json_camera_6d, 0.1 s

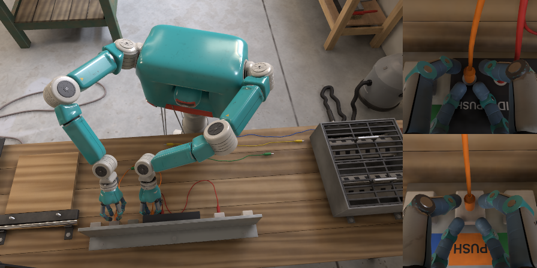R -332 314 1082, 5 93 37, 75 21 -63, 28, tips 0 -22 123, 22 0 123, 0 19 122, -19 0 122. L -191 311 1095, 3 93 36, 66 -29 69, 24, tips 0 23 123, 23 0 123, 0 -15 121, -14 0 120. Base. Camera 2015, 1 -48 -88
{"right": {"position": [-0.332, 0.314, 1.082], "rotation": [0.663, -0.306, 0.683, 0.747, 0.213, -0.630], "gripper": 0.028, "thumb": [0.000, -0.022, 0.123], "index": [0.022, 0.000, 0.123], "middle": [0.000, 0.019, 0.122], "ring": [-0.019, 0.000, 0.122]}, "left": {"position": [-0.191, 0.311, 1.095], "rotation": [-0.751, -0.219, 0.623, 0.659, -0.291, 0.693], "gripper": 0.024, "thumb": [0.000, 0.023, 0.123], "index": [0.023, 0.000, 0.123], "middle": [0.000, -0.015, 0.121], "ring": [-0.014, 0.000, 0.120]}, "base": [0.000, 0.000, 0.000]}

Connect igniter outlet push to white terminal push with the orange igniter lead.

{"right": {"position": [-0.332, 0.307, 1.073], "rotation": [0.663, -0.305, 0.684, 0.747, 0.213, -0.630], "gripper": 0.047, "thumb": [0.000, -0.023, 0.123], "index": [0.023, 0.000, 0.123], "middle": [0.000, 0.038, 0.126], "ring": [-0.035, 0.000, 0.126]}, "left": {"position": [-0.187, 0.308, 1.081], "rotation": [-0.758, -0.210, 0.618, 0.651, -0.296, 0.699], "gripper": 0.049, "thumb": [0.000, 0.023, 0.123], "index": [0.023, 0.000, 0.123], "middle": [0.000, -0.040, 0.126], "ring": [-0.042, 0.000, 0.125]}, "base": [0.000, 0.000, 0.000]}
